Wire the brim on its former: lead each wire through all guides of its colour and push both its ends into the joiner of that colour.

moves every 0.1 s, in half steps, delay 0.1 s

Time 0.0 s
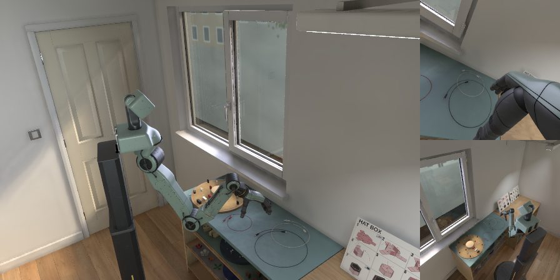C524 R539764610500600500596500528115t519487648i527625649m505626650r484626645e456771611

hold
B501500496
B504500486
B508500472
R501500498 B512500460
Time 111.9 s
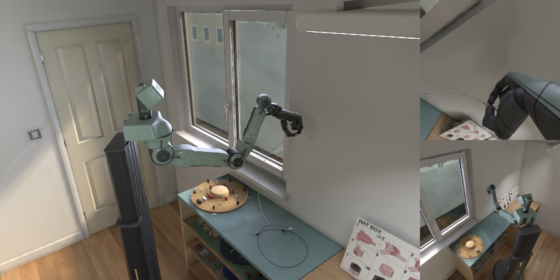C524 R601676651528586457591491541000t523544628i526565631m508554576r487552567e518701647

hold
hold
hold
hold
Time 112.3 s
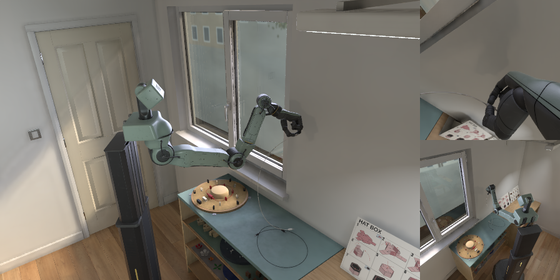C524 R601676651528586457591491541000t523544628i526565631m508554576r487552568e518701647

hold
R500498500502498500500
R498494500503494497500
R494488501507488496500
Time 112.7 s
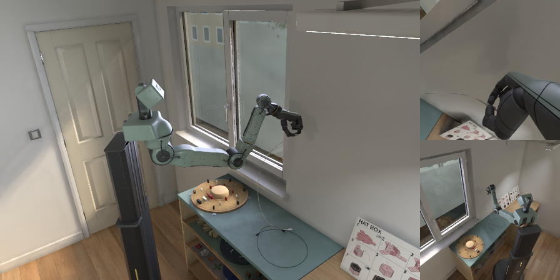C524 R601676652528586458591491541000t523544628i526565631m508554576r487552568e518701646

R488484503511484495500
R484478504515480492500
R480474503516476490500
R474472502516472488500
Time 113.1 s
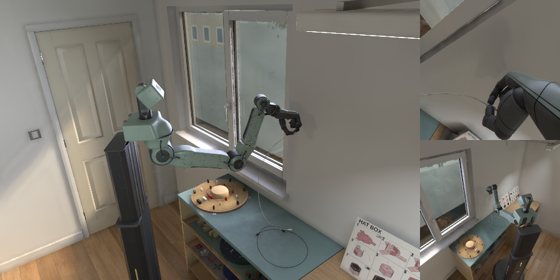C524 R600673653537587468584483551000t523544628i526565631m508554576r487552568e518702642

R470470503514470488500
R464470505512472489500
R460470504512472489500
R455470503509470487500
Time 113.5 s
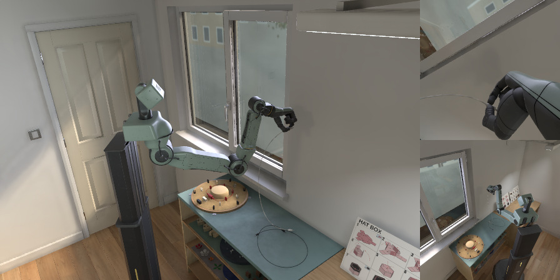C524 R594666655550585486570470565000t523544628i526565631m508554576r487552568e519705634

R451472502509472487500
R449476500507474488500
R449480500505474488500
R449482502503474489500
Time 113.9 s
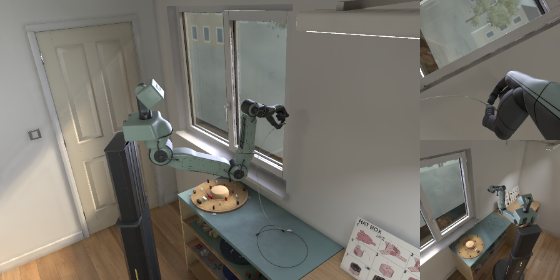C524 R583660656560580502551459576000t523544628i526565631m508554576r487552568e519708627

R449484502501476489500
R447486501502476491500
R446488499500478492500
R448492498500478490500
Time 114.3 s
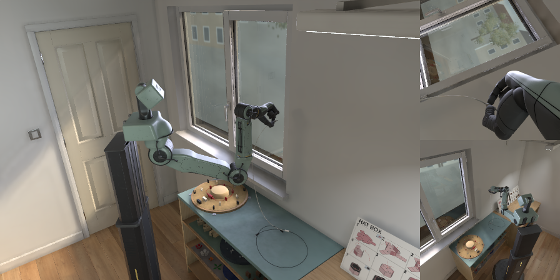C524 R572656657566574515532454583000t523544628i526565631m508554576r487552568e518710620

R451494500498480490500
R457496500499484494500
R465496500499486496500
R475498500499490496500
